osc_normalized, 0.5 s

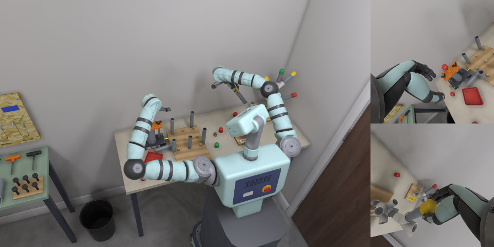R 567 -180 359, -45 -51 -73, 83 -55 -13, 22, tips 11 21 104, 21 56 105, 5 54 104. L 422 379 418, 0 0 -100, -100 0 0, 41, tips 13 -12 105, 20 -66 105, 5 -66 105. Base. Camera -575 557 1417, 65 -24 -72, -31 -95 3

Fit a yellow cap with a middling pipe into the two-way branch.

[-0.065, -0.065, -0.074, 0.015, -0.016, 0.003, 1.00, 0.006, 0.038, -0.025, -0.003, -0.024, -0.013, 0.003, -0.022, -0.015, 0.000, 0.003, -0.001, 0.000, 0.000, 0.000, -0.01, 0.000, 0.000, 0.000, 0.000, 0.000, 0.000, 0.000, 0.000, 0.000, 0.000, 0.000, 0.000]
